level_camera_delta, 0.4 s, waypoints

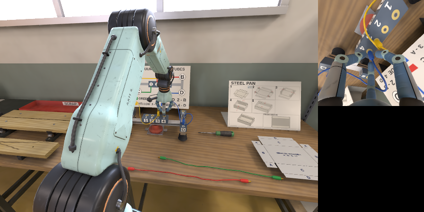R 18 435 753, -1 98 20, 8 -20 98, 26, tips 0 -21 147, 18 10 147, -18 11 147. Base. Camera 578, -1 47 88, 100 3 0

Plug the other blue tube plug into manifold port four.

R500499503482508499501t500499501i501503501m499500500
